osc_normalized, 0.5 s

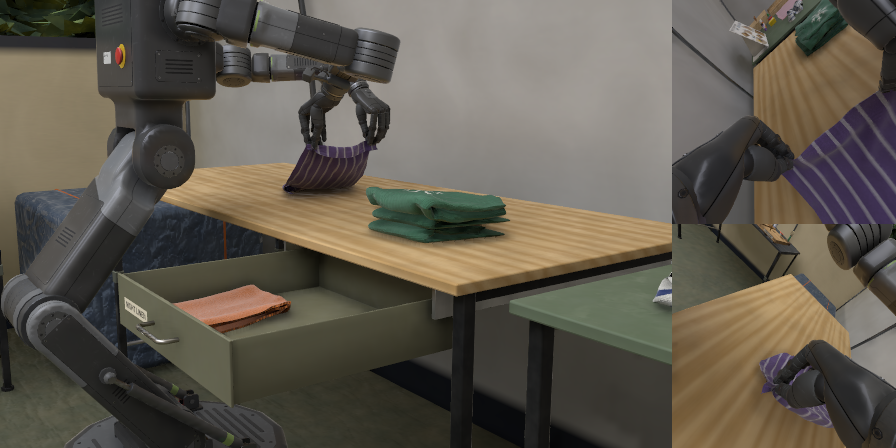R 400 37 921, -1 3 -100, -16 99 3, 0, tips 14 40 124, 22 50 125, 7 51 126, -12 47 121, -27 49 109. L 603 72 920, 4 1 -100, -16 99 0, 0, tips 14 -41 125, 21 -51 126, 5 -49 126, -13 -47 122, -28 -49 109. Base. Camera -574 -1598 1062, 53 83 -18, 84 -54 0

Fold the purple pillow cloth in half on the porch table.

[-0.054, -0.055, 0.354, 0.041, 0.015, -0.049, 1.00, 0.000, 0.000, 0.000, 0.000, 0.000, 0.000, 0.000, 0.000, 0.000, 0.000, 0.000, 0.000, 0.000, 0.000, 0.000, -0.047, -0.090, 0.357, -0.014, -0.008, -0.043, 0.99, 0.000, 0.000, 0.000, 0.000, 0.000, 0.000, 0.000, 0.000, 0.000, 0.000, 0.000, 0.000, 0.000, 0.000, 0.000, 0.000, 0.000, 0.000]
